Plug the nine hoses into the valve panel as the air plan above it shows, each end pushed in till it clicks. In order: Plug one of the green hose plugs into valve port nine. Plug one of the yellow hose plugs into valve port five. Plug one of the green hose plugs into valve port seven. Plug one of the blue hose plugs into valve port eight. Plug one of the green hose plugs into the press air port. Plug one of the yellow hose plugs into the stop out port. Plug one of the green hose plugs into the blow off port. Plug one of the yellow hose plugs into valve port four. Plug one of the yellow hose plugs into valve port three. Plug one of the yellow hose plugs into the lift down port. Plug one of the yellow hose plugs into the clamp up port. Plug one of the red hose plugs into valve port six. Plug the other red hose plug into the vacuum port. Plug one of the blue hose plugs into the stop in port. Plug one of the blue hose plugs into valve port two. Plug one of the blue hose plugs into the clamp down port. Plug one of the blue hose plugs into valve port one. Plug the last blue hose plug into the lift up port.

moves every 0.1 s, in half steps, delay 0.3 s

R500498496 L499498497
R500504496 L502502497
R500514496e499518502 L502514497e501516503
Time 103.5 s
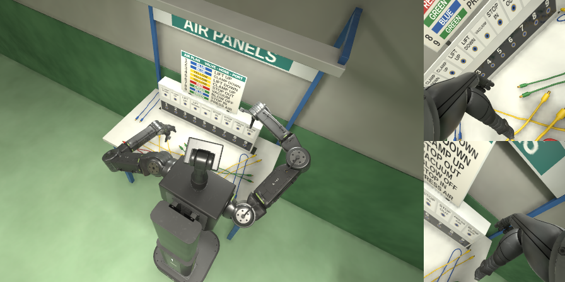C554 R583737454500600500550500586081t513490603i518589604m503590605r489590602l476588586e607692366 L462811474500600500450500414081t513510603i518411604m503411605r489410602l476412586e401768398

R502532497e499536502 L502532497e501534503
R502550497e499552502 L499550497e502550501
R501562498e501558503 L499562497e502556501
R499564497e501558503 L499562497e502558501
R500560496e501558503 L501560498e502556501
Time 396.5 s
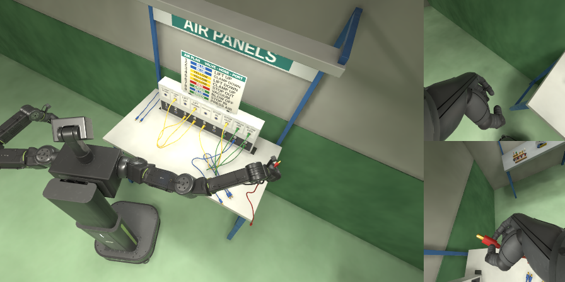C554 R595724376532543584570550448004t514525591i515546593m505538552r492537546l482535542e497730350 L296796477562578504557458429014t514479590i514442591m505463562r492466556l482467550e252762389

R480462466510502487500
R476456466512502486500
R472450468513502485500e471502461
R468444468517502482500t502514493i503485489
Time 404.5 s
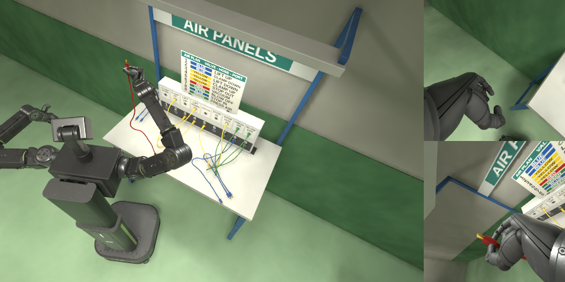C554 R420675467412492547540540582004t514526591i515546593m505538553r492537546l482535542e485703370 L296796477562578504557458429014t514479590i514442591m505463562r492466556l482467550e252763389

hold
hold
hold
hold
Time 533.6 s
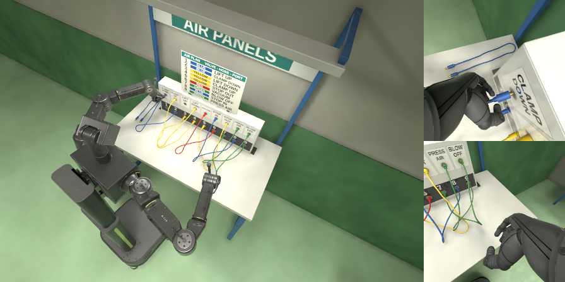C554 R526795394457578545590542513014t514521591i514558591m506537563r492534556l483533550e498756299 L441806555579560515561428467010t514476590i515444592m505463562r491467555l482467548e360766495

Li501505500
Li501505500
Lt500499500i500501500
Lt500502500i500501499
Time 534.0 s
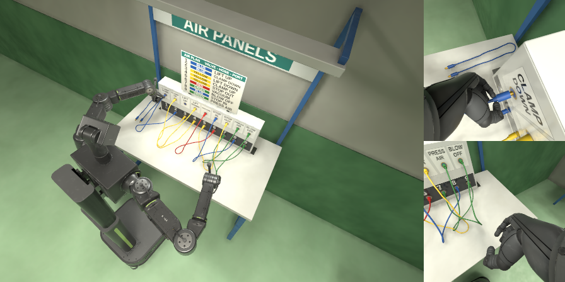C554 R526795394457578545590542513014t514521591i514558591m506537563r492534556l483533550e498756299 L441806554579560515561428467003t514472591i515449592m505463562r491467556l482467550e360766495

Lt501495497i501507496m500500499r500499499l500500499
Lt502489493i503513492m500500497r500500497l500500498
Lt502485491i503515490
Lt501488494i502511494m500500497l501500498
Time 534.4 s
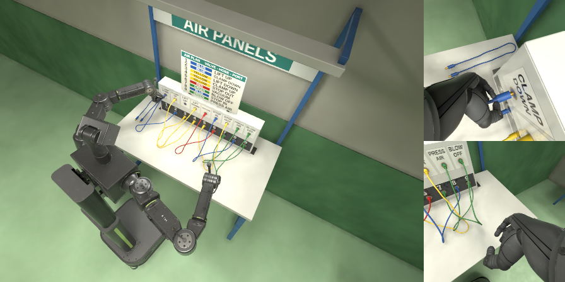C554 R526795394457578545590542513014t514521591i514558591m506537563r492534556l483533550e498756299 L441806554579560515561428467002t514472591i515451592m505463562r491467556l482467550e360766495

L501498503t501492496i501507497m500500497r500500498l501500498
L503496506r500500498
L508496511t501489494i501509496m500500497r500500498l500500498
L510496515t502487493i502510495r500500498l500500498
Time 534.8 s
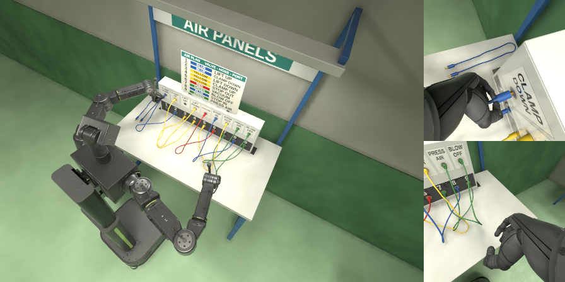C554 R526795394457578545590542513014t514521591i514558591m506537563r492534556l483533550e498756299 L441806554579560515561428467000t514471591i516454590m505463559r491467553l482467548e360766495

L511496518t502486492i502512494m500500498r500500498
L513496521t502485491i501514492m500500498r500499498l500499498
Lt503484490i503515491r500499498
L507498513t503483489i503516490m500499498
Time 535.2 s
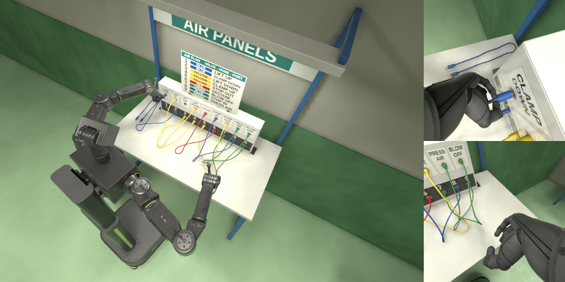C554 R526795394457578545590542514014t514521591i514558591m506537563r492534556l483533550e498756299 L441806555579560515561428468000t514470590i517454590m505463555r492467550l482467545e361766495

Lt503483490r500499499l500499499
hold
hold
L502496505t503486491i503514492m500500501
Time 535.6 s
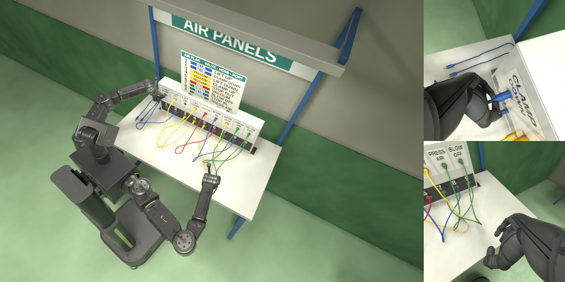C554 R526795393457578545590542513014t514521591i514558591m506537563r492534556l483533550e498756300 L442806556579560515561428468000t514469590i516454590m505463553r492466548l482465543e363766495

L494494499t502495496i501504497m500501504r500500503l501501503
L489490499t500506500i499493501m500501507r500501503l501503504
L485486498t500510501i498488501m500501507r500501507l500501503
L473480494t500510502i498488502m500500503l500500502
L461478487t500506501i499492501m500500502l500500501
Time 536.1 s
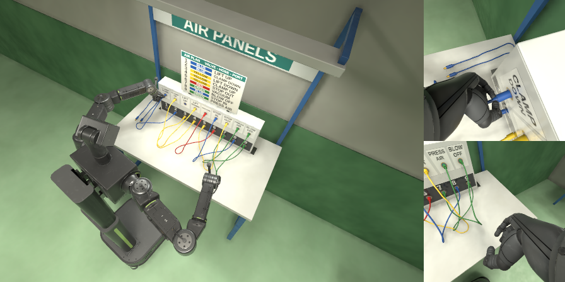C554 R527795394457578545590542513014t514521591i514558591m506537563r492534556l483533550e498756300 L442806556579560516561428467000t514470590i516453590m505463555r492465549l482466545e363766495

L451478465t500502500i500498500m500500502l500500501e439486498
L440480443499502502500i500501500l500500501
L429484426501506503500l500500501
L418486417500514504500t500499500l500500501
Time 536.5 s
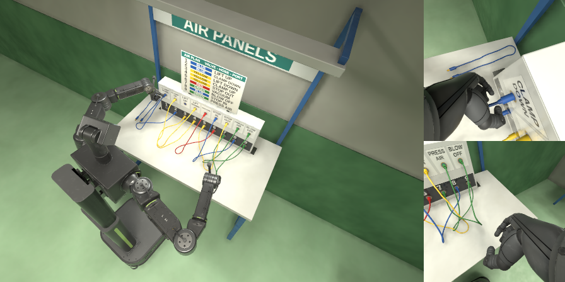C554 R527795394457578545590542513014t514521591i514558591m506537563r492534556l483533550e498756299 L438803555579560516561428467015t514480591i514441592m505464561r492466555l482467547e358765495

L401492426503528506500l500500501
L389496440506544510500l500500501
L380506453511558513500
L378514459513566514500
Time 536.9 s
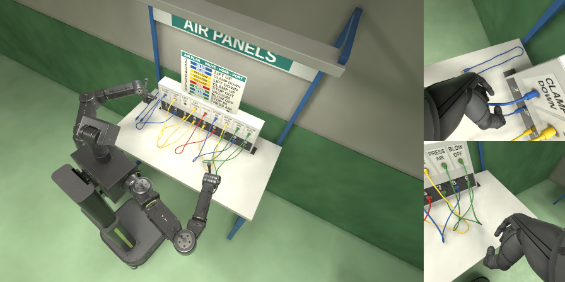C554 R526795394456578545590542513014t514521591i514558591m506537563r492534556l483533550e498756299 L426800543578561513561429464014t514479591i514442592m505464562r492466555l482467549e342763493

L386526459515570513500l501500501
L391534457516570512500
L400544453517570510500
L408552451518570508500
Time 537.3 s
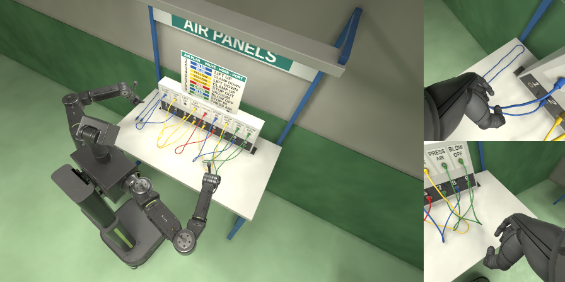C554 R526795394457578545590542513014t514521591i514558591m506537563r492534556l483533550e498756299 L406802534575566492550436441013t514479591i514442592m505464562r492466555l482467549e323762485

L419560448518568505500
L428562448517564503500
L444552457513552501500
L460538469512538500500
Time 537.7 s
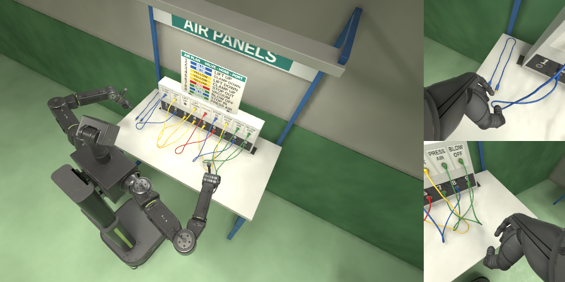C554 R526795394457578545590542513014t514521591i514558591m506537563r492534556l483533550e498756299 L390810525563572471524446419013t514479591i514442592m505464562r492466555l483467550e308760474

L479522481
hold
L496502495
hold
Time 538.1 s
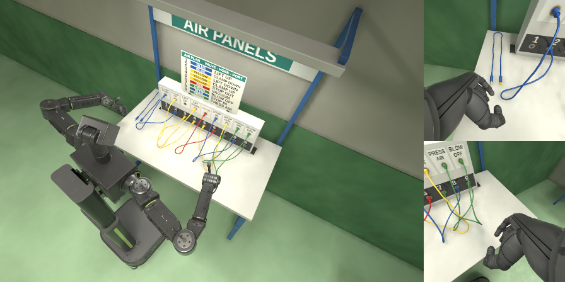C554 R526795394457578545590542513014t514521591i514558591m506537563r492534556l483533550e498756300 L380819518553575460500453412013t514479591i514442592m505464562r492466555l483467550e301758467

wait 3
L499500497500502500500
hold
hold
L499498497
hold
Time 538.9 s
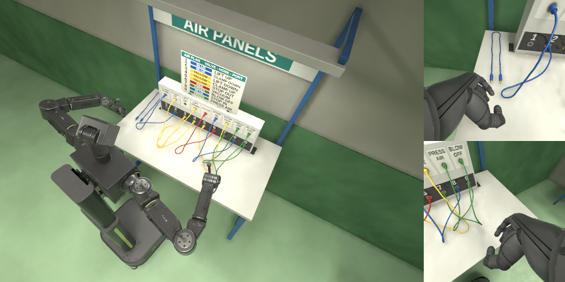C554 R526795394457578545590542513014t514521591i514558591m506537563r492534556l483533550e498756300 L380819517552575460498454411013t514479591i514442592m505464562r492466555l483467550e300757466

hold
B503502498
B513507493
B527515486
B540522480
B547526476
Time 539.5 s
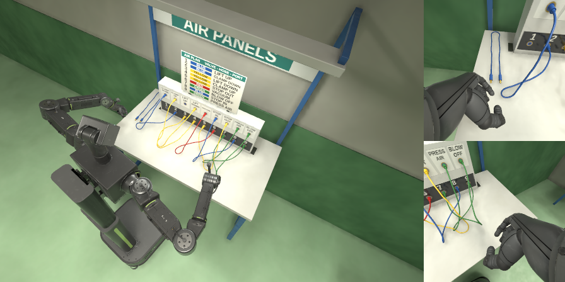C554 R526795394457578545590542513014t514521591i514558591m506537563r492534556l483533550e498756300 L380819517551575459497454411013t514479591i514442592m505464562r492466555l483467550e301757467

L501506510 B549526474
B546524476
B538520480
B525514486
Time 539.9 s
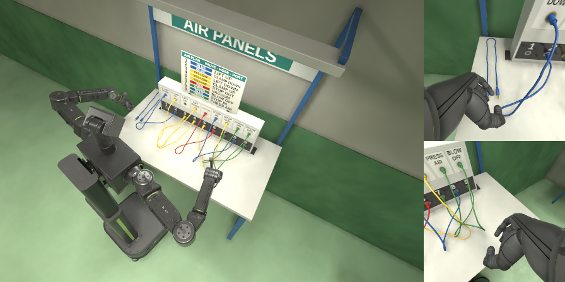C554 R530795404459578547590542508014t514521591i514558591m506537563r492534556l483533550e497756311 L390819535549575457493454412013t514479591i514442592m505464562r492466555l483467550e309757489

B511506494
hold
hold
hold
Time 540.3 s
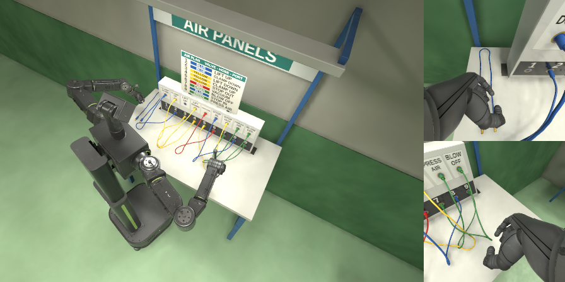C554 R535795414462578549591542503014t514521591i514558591m506537563r492534556l483533550e496756322 L403820553547575453488453412013t514479591i514442592m505464562r492466555l483467550e318757511

hold
hold
hold
hold
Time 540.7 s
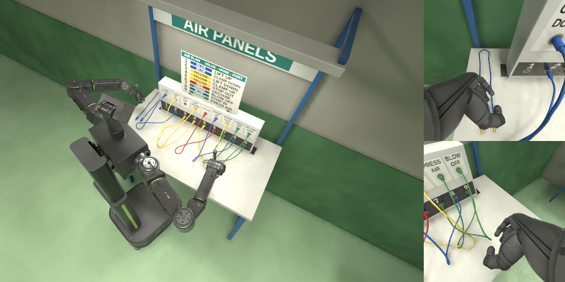C554 R535795413462578550591542503014t514521591i514558591m506537563r492534556l483533550e496756323 L403819552547576454487454412013t514479591i514442592m505464562r492466555l483467550e319757512

hold
hold
hold
hold
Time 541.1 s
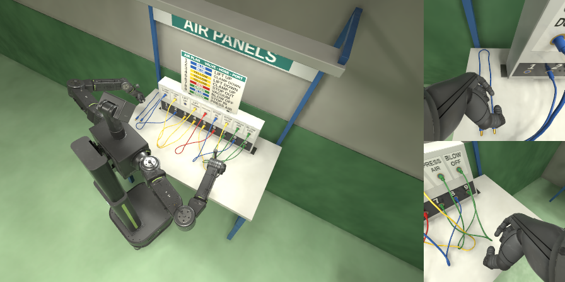C554 R535795414462578549591542503014t514521591i514558591m506537563r492534556l483533550e496756323 L404819553546575454487454412013t514479591i514442592m505464562r492466555l483467550e319757512

hold
L496502495503508499500
L491506491505516498500
L485514485509532496500
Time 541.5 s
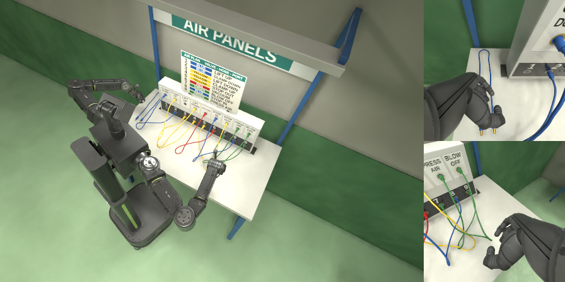C554 R535795414462578549591542503014t514521591i514558591m506537563r492534556l483533550e496756323 L404819553546575454487454412013t514479591i514442592m505464562r492466555l483467550e319757512

L480520479512546495500
L476526477516556493500
L475528475517562491500
L477530476516564488500
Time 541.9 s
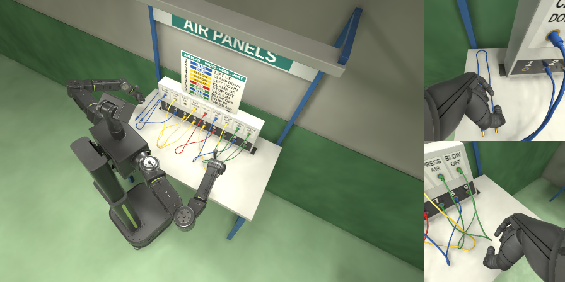C554 R535795414462578549591542503014t514521591i514558591m506537563r492534556l483533550e496756323 L403821552543576452480456412013t514479591i514442592m505464562r492466555l483467550e319757511

L477532476514566487500
L481534480515568485500
L483536481513568485500
L488536484512568484500
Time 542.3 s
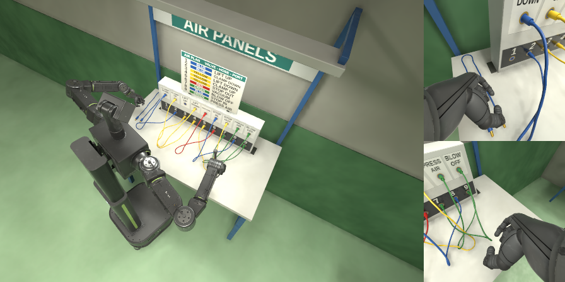C554 R535795414462578549591542503014t514521591i514558591m506537563r492534556l483533550e496756323 L398826548529579446449465422013t514479591i514442592m505464562r492466555l483467550e318757510

L491538488510566483500
L496540491508568482500
L498542495506568481500
L506542501504568481500
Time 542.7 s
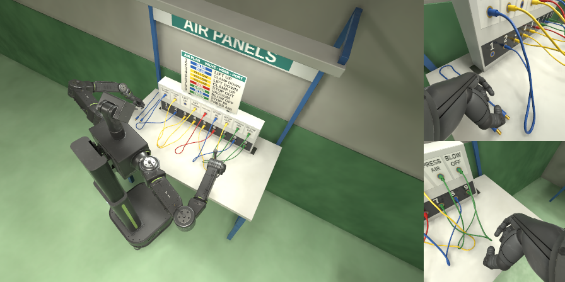C554 R535795414462578549591542503014t514521591i514558591m506537563r492534556l483533550e496756323 L395832545514582444420476446013t514479591i514442592m505464562r492466555l483467550e320759513

L510544506502566480500
L518546513501564482500
L522546517498558483500e592552540
L522538517498548487500e587544533
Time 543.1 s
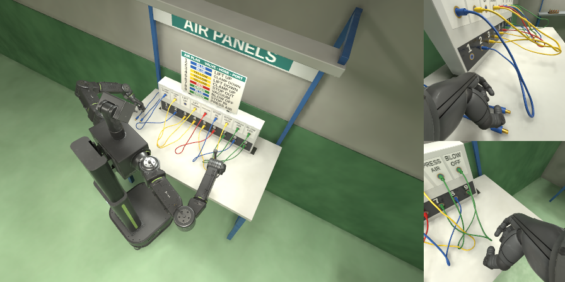C554 R535795414462578549591542503014t514521591i514558591m506537563r492534556l483533550e496756323 L395839544501583444403488481013t514479591i514442592m505464562r492466555l483467550e328765519

L517528514499534490500e570532523
L509514508500520496500
L503506502
hold
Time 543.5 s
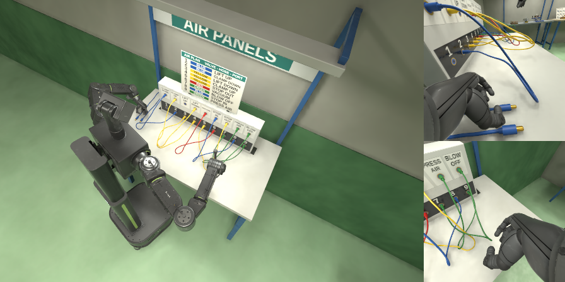C554 R535795414462578549591542503014t514521591i514558591m506537563r492534556l483533550e496756323 L398847547490583445401498515013t514479591i514442592m505464562r492466555l483467550e342774526

hold
hold
hold
L498504495
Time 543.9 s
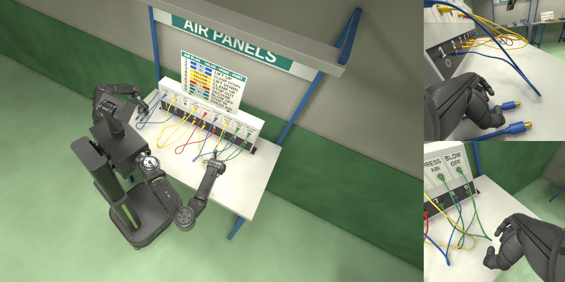C554 R535795414462578549591542503014t514521591i514558591m506537563r492534556l483533550e496756323 L399849548487583446403500524013t514479591i514442592m505464562r492466555l483467550e347776528

L495512488
L491524479500502500500
L491532472
L491536472
L492534477
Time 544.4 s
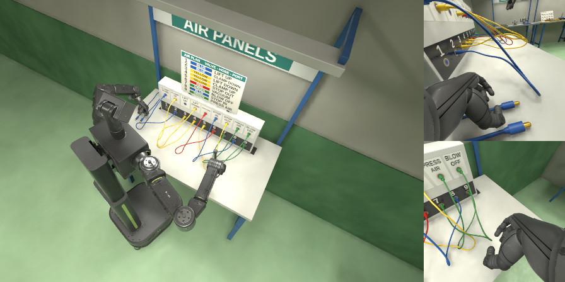C554 R535795414462578549591542503014t514521591i514558591m506537563r492534556l483533550e496756323 L399850547487583446403500524013t514479591i514442592m505464562r492466555l483467550e347776527

L494528485
L496518491
L498510495
L499504497
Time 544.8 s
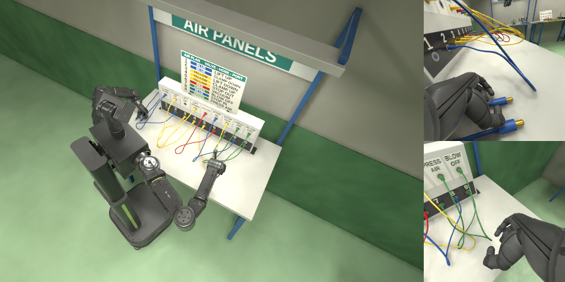C554 R535795414462578549591542503014t514521591i514558591m506537563r492534556l483533550e496756323 L397856543486583446403500525013t514479591i514442592m505464562r492466555l483467550e346778527

L499502497500502500500
Lt500498500i500503500
Lt501495500i501505500
Li501505500
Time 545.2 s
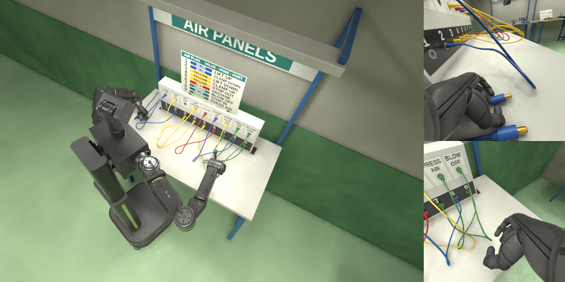C554 R535795414462578549591542503014t514521591i514558591m506537563r492534556l483533550e496756323 L397858542486583446403500525013t514478591i514442592m505464562r492466555l483467550e346779526

Lt500497500i500505500
Li501505500
Lt500499500i500503500
Lt500498498i501505498
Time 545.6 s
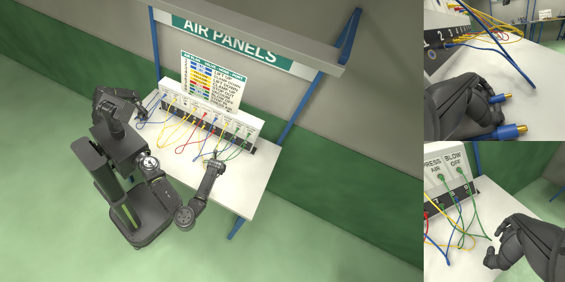C554 R535795414462578549591542503014t514521591i514558591m506537563r492534556l483533550e496756323 L397858542486583446403500525006t515474591i515447592m505464562r492466555l483467550e346779526

Lt501488493i502513492m500500498r500500498l500500498
Lt502480488i504520486m500500497
Lt503478486i502520485r500500497l500500498
L498498499i500519486m500500497l500500498
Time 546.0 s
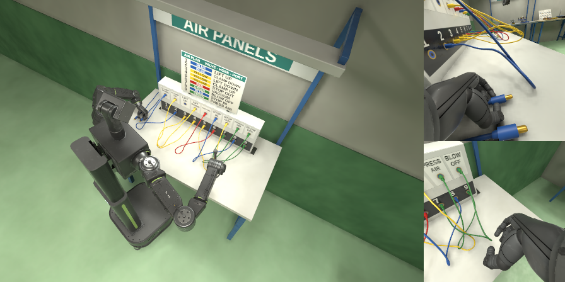C554 R535795414462578549591542503014t514521591i514558591m506537563r492534556l483533550e496756323 L397858542486583446403500525004t514474590i516450592m505464562r492466555l483467550e346779526

L497490498t504477486i503520486r500500498
L498478499i504521485m500500497r500500498l500500498
L498460499t503481489i504518488r500500498
L498446499t502486492i503514491m500500497r500500498l500499498
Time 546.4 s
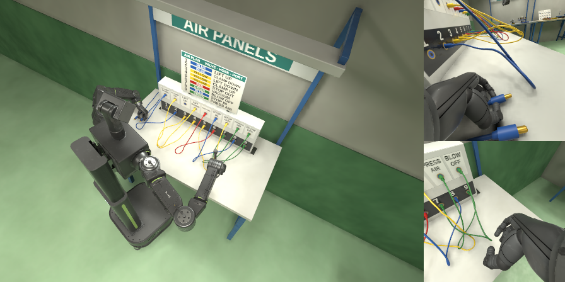C554 R535795414462578549591542503014t514521591i514558591m506537563r492534556l483533550e496756323 L397858542486583446403500526003t514473590i516451591m505464558r492466552l482467547e347779526

L498446499t502489495i502511494r500500498
L499456497m500500498r500500498l500499498
L499472497m500499498r500499498
hold
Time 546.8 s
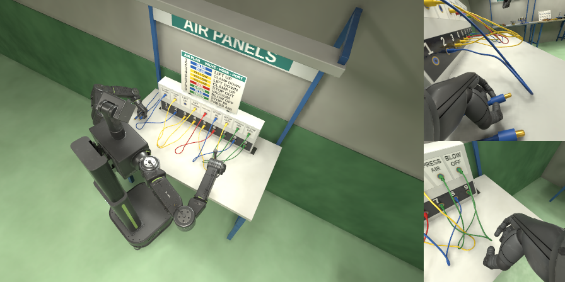C554 R535795414462578549591542503014t514521591i514558591m506537563r492534556l483533550e496756323 L397851542486583446403500526003t514473590i515451592m506464555r492467550l482466545e344776526

Lm500499499l500499499
Lt502488494r499499499
hold
hold
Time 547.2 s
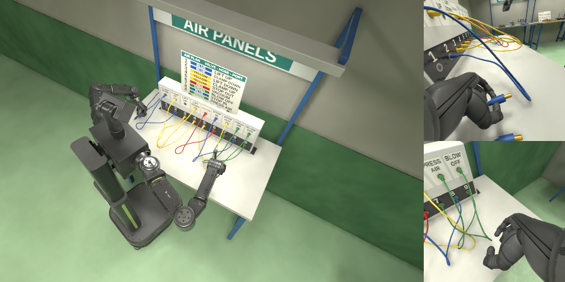C554 R535795414462578549591542503014t514521591i514558591m506537563r492534556l483533550e496756323 L397847542486583446403500526003t514473591i515452592m506463553r492466548l482465543e341773526

L497484498499492502500
L494464499498484503500
L487430499495468504500
L482402499492456507500
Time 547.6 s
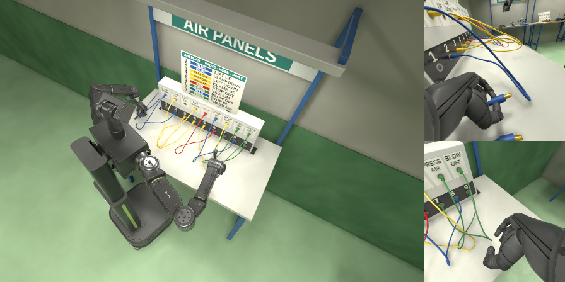C554 R535795414462578549591542503014t514521591i514558591m506537563r492534556l483533550e496756323 L397847542486583446403500525004t514473591i515452592m506462553r491465547l481465543e341774526

L479380497491446509500
L477368496488440509500t502486493i503513492r500499500
L477364496486438508500t502484491i503515490
L477362496483438506500t503482490i504517489e422450431
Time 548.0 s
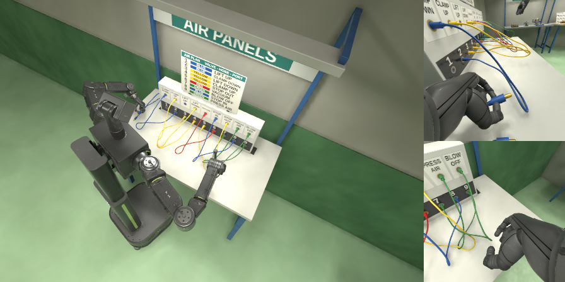C554 R535795414462578549591542503014t514521591i514558591m506537563r492534556l483533550e496756323 L395835542494581442400497507004t514473591i515452592m506462553r491465547l481465543e334768522

L477362496481438505500t503480488i504519487e427458425
L475362495482436504500t503478486i505520485e436468425
L476362493480436503500t503477485i505521484
L476362493481438501500
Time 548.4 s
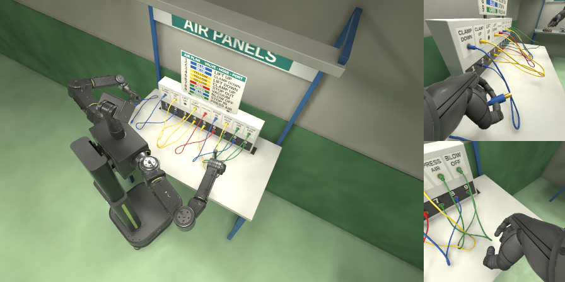C554 R535795414462578549591542503014t514521591i514558591m506537563r492534556l483533550e496756323 L392812541512576437405491471003t514473591i515452592m506462553r491464547l481465543e319758512

L476362493477440501500
L479364493473444499500
L481364494468446496500
L483364493464448494500
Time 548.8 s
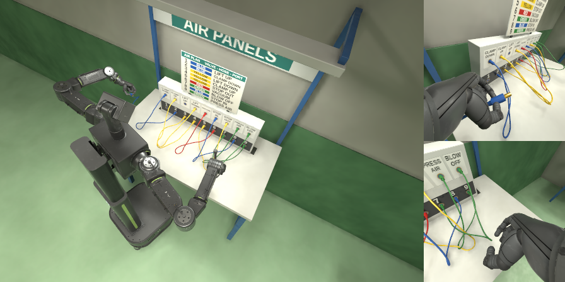C554 R535795414462578549591542503014t514521591i514558591m506537563r492534556l483533550e496756323 L389788541534570438422485440003t514473591i515452592m506462553r491464547l481465543e309752499

L485364494464450491500
L485364494463450488500
L483364493464448487500
L484364491465448485500
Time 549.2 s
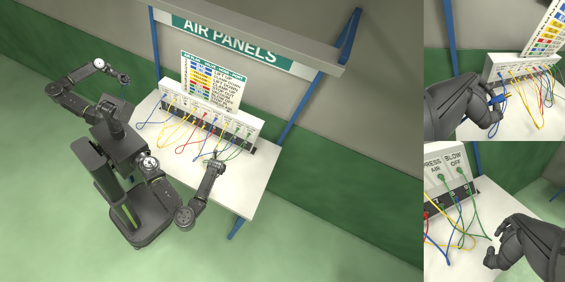C554 R535795414462578549591542503014t514521591i514558591m506537563r492534556l483533550e496756323 L387764540555558441444473422003t514472591i515452592m506462553r491464547l481465543e305747490

L485364489466446483500
L485364489467446481500
L486366488471446482500
L488370484477448480500e502456460
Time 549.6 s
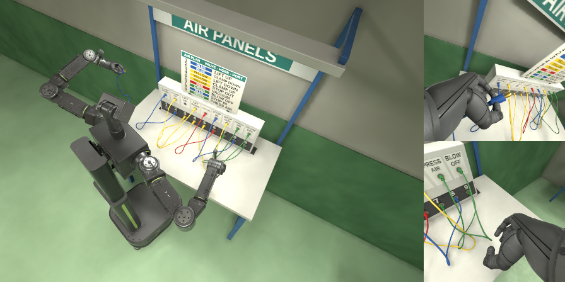C554 R535795414462578549591542503014t514521591i514558591m506537563r492534556l483533550e496756323 L385741539576542451467459415003t514472591i515452592m506462553r491464547l481465543e303742484

L491378479486452481500e503464465
L493384475492456482500e502476476
L492388473498460483500e504474472
L493392471500462484500e507472476
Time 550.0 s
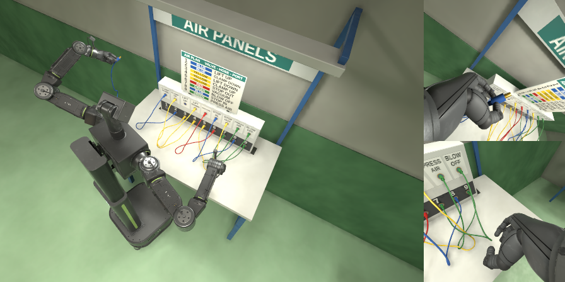C554 R535795414462578549591542503014t514521591i514558591m506537563r492534556l483533550e496756323 L383718538592527472489448415003t514472591i515452592m506462553r491464547l481465543e303734477

L494394469503464483500e508470477
L497394469504464484500e511466481
L496394470506464485500e514462483
L496394470506464485500e520456481
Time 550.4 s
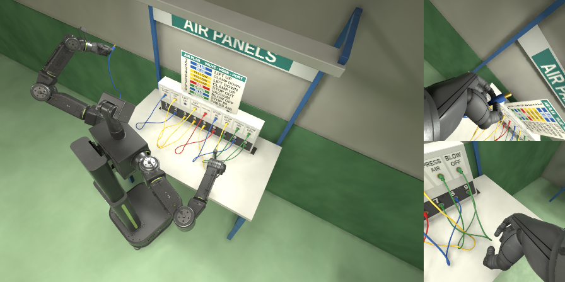C554 R535795414462578549591542503014t514521591i514558591m506537563r492534556l483533550e496756323 L382699534598518495505447415003t514472591i515452592m506462553r491464547l481465543e304729472

L495398472506464485500e522454478
L497404473506466485500e524452477
L498422476506474490500e522462485
L498444483505482491500e518472489
